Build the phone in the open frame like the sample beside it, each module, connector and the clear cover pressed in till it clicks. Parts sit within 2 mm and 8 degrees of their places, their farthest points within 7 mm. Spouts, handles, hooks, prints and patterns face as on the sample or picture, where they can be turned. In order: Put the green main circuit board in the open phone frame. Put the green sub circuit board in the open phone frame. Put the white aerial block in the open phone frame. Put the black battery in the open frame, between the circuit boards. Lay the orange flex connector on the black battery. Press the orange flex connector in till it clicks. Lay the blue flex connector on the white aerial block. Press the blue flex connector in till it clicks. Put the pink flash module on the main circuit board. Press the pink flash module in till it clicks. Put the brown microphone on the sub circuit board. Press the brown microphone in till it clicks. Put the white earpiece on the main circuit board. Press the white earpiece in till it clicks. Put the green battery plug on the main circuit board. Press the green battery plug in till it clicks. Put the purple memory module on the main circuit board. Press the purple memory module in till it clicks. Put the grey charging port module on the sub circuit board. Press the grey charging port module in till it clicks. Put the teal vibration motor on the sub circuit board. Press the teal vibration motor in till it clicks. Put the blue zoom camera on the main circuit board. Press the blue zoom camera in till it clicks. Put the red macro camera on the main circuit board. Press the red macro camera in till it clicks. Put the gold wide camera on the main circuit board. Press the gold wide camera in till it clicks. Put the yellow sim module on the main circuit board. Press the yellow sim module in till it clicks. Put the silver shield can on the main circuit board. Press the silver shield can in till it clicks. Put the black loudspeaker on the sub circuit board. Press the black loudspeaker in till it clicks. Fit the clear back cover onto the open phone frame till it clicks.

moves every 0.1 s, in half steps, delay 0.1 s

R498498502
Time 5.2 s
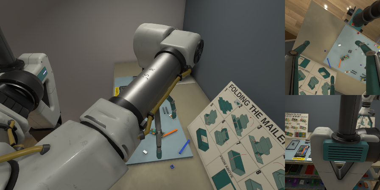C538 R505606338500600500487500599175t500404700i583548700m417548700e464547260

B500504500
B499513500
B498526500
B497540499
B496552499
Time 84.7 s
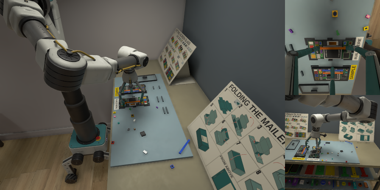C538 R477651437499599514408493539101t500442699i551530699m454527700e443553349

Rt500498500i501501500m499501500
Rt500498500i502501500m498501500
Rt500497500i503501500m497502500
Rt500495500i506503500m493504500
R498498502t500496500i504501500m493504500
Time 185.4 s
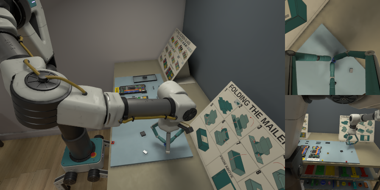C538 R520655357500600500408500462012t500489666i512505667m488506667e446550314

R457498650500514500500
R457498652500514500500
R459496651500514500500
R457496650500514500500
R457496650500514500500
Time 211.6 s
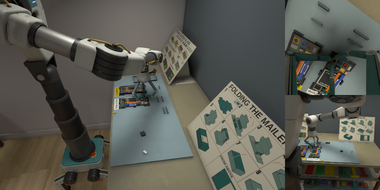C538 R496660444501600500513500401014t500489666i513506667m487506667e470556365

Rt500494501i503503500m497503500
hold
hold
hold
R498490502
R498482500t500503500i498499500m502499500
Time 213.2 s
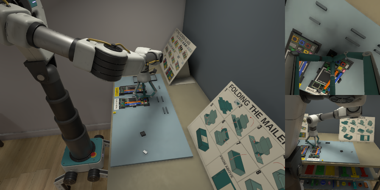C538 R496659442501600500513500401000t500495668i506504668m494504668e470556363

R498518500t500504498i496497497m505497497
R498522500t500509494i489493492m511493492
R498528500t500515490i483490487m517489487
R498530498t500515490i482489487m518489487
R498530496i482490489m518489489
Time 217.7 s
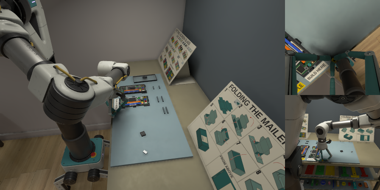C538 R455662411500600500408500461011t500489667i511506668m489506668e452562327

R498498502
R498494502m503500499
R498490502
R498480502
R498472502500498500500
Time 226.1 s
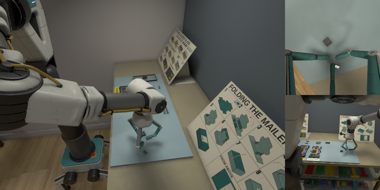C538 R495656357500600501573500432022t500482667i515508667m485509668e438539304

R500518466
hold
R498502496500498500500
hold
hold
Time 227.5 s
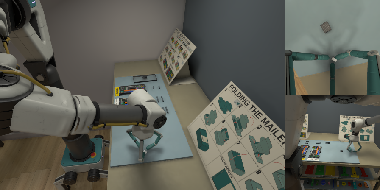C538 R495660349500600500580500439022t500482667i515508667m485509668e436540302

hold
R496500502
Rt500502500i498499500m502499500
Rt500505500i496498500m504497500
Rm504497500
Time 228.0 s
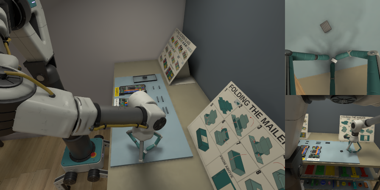C538 R495662349500600500580500440020t500483667i514508667m485508668e436541303

Rt500505500i496498500m504498500
Rt500501500i499500500m501500500
Rt500502499i497499499m503499499
Rm503499498
Rt500502499i497498499m503498498
hold
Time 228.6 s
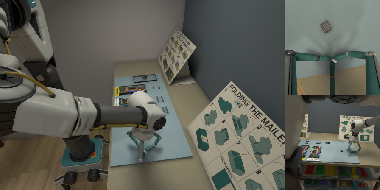C538 R495662349500600500580500440011t500489666i511506667m489506667e436541302

Ri497499499m503499499
hold
hold
hold
hold
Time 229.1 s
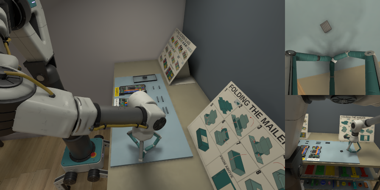C538 R495662349500600500580500440010t500490666i511505667m489505667e436541302

hold
R498494502
R498488502
R498478502e498488496
R498470504
R497464514500504500500
R494466532500508500500
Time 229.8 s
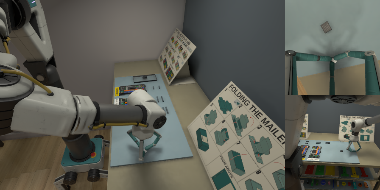C538 R495659349500600500580500440010t500490666i511505667m489505667e436540302

R494474563500514500500
R495484591500522500500
R493492619500528500500
R492496637500532500500
R491496647500536500500e569520567
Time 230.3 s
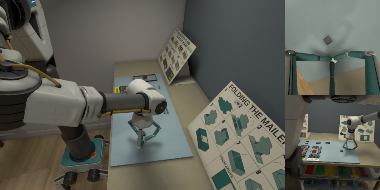C538 R495655361500600500573500432010t500490666i511505667m489505667e440540305

R489496651500536500500
R489496653500538500500
R489498653500536500500
R489498653500538498500
R489498653500538498500
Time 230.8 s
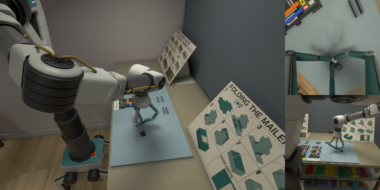C538 R493655389500600500555500416010t500490666i511505667m489505667e454544320

R489498653500538500500
R489498653500536500500
R489496653500536500500
R491496651500536500500e543522617
R490496639500534498500
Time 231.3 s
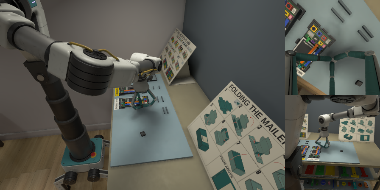C538 R492655419500600500533500406010t500490666i511505667m489505667e465550341

R491498621500530498500
R493504591500522498500
R494510563500516500500
R497510536
hold
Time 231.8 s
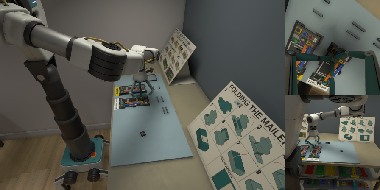C538 R491656441500600499515499401010t500490666i511505667m489505667e470553360

hold
hold
hold
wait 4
R498502504
R498506504
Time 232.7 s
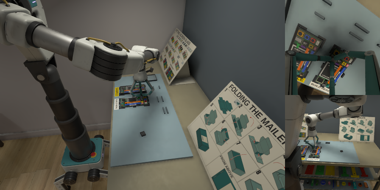C538 R491657443500600500513500401010t500490666i511505667m489505667e470554362

R498510506
R498510504
R498508502
R498506502
Rt500499500i499500499m502501499
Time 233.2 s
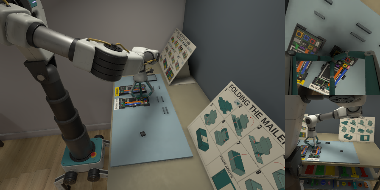C538 R491659443500600500513500401010t500490666i511505667m489505667e470555362

Rt500496501i501502500m499502500
Rt500495501i502503500m498503500
Rt500496501i503503500m497502500
Ri502501500
hold
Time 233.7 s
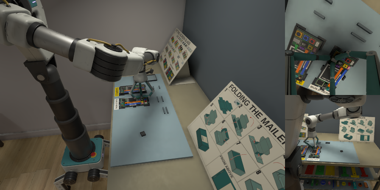C538 R491659443500600500513500401017t500485667i513508667m487507667e470556363

hold
R498494500
R498490500t500502500i498499500m502499500
R498488494t500505500i496498500m504498500
R499492490m504498500
R499496490t500505500i496498500m504498500
Rt500505500i496498500m504498500
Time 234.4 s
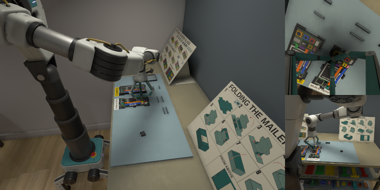C538 R491658442500600500513500401010t500489667i510506667m490506667e470555362

R498500498t500505500i496498500m504498500
Rt500505500i496497500m504498500
R496504500t500504500i496497500m504498500
R498508500i496497500m504497500
R498512500t500503498i497498498m503498498
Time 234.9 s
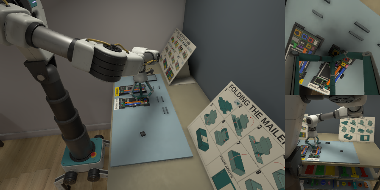C538 R491659442500600500513500401000t500495668i506504668m494504668e470555361

R498514502t500504497i496498497m504497497
R498520500t500506496i494496495m507496495
R498524500t500511493i487492491m513492491
R500526500t500515490i481489487m519488487
R500530498500500500500
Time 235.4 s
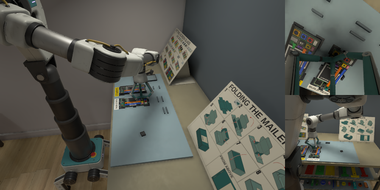C538 R491660442500600500513500401000t500497666i505503666m495504666e470556361

hold
hold
hold
R498506496
R498486494i483489490
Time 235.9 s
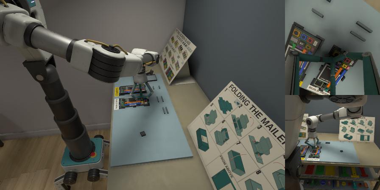C538 R491660442500600500513500401000t500498664i505504664m496504664e470556362

R499474484500498500500
R500466468500496500500t500514492m517489489
R498468444500494498500t500506495i490494493m509494493
R498478418500490500500t500491500i505502499m495502499
R500490392500488500500t500480502i515508501m485508501
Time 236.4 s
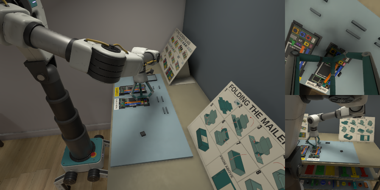C538 R491657438500600500514500401000t500497665i505503666m496503666e470554357

R501496374500484500500t500481503i516509502m484509502
R500498366500484500500
R500498362500482500500
R500498360500484500500t500499500
R502498359500484500500
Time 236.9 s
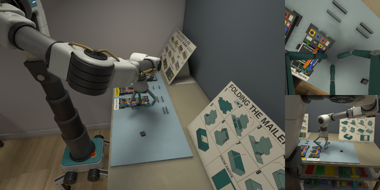C538 R492656415500600500524500403034t500476668i520512667m480512667e463550337

R502498359500484500500e441470402
R502498361498482500500
R501498374498484500500
R500500390498486500500
R500510418500490500500
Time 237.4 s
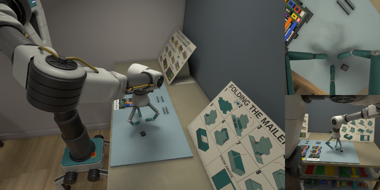C538 R493656387500600500535500406035t500476668i521512667m479512667e452544318

R500518442
R498516468500496500500
hold
hold
R498500500
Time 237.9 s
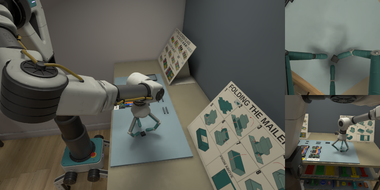C538 R493659376500600501539501408035t500476668i521512667m479512667e446544312

hold
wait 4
R498504502
R498512502
R498516502
R498514502
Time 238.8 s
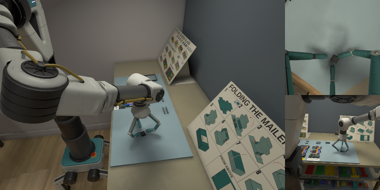C538 R493660375500600501539500408035t500476668i521512667m479512667e447544312

R498510504
hold
hold
hold
Rt500503500i498499501m502499500
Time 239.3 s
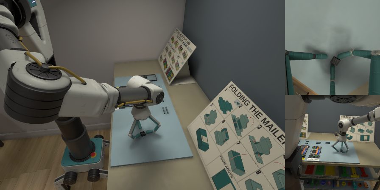C538 R493662376500600500539500408035t500476668i521512667m479512667e447545313

Rt500505500i496498501m504497500
Rt500505500i496498500
Rt500505500i495497500m504497500
Rt500501499i498499499m501499499
Rt500503498i496498498m504498498
hold
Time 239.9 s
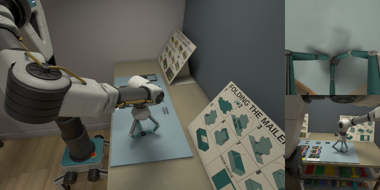C538 R493662376500600500539500408023t500483667i516509668m484509667e447545313

R498494500t500503499i496498498m505498498
R498488500
R498478500
R496470504
R491466517498502500500
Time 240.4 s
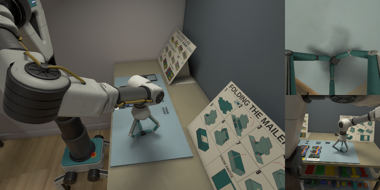C538 R493661375500600500539500408020t500486666i516508667m484507667e447545312

R484468531498504500500
R472476558498506500500
R460486583500510500500
R448492606500512500500e537514545
R441496623500516500500e544518557
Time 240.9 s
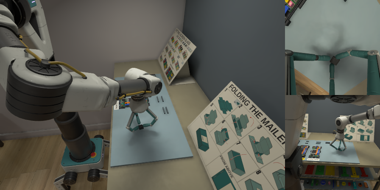C538 R490656382500600500537500407020t500486666i516508667m484507667e449544314

R435498633500516500500e549524569
R434498637500516500500e550530579
R432498639500516500500e548534585
R432496639500518500500e547534593
R432498639500518500500
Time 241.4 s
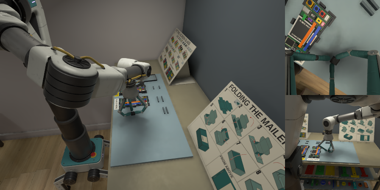C538 R478656407500600500527500404020t500486666i516508667m484507667e458549328

R434498637500518500500
R439498627500516500500
R446498610500514500500
R458504583
R470508558502506500500
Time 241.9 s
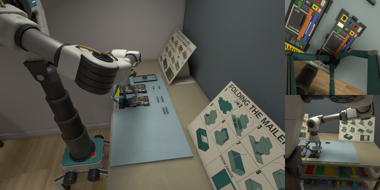C538 R467656432500600499516499401020t500486666i516508667m484507667e466556348

R482508533
hold
hold
hold
hold
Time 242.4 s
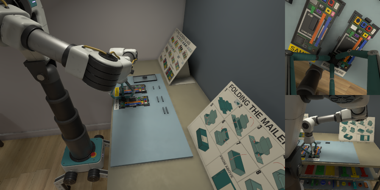C538 R463657439500600500513500401020t500486666i516508667m484507667e467559354

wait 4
R498504504
R500508504
R500512504
R500512504
hold
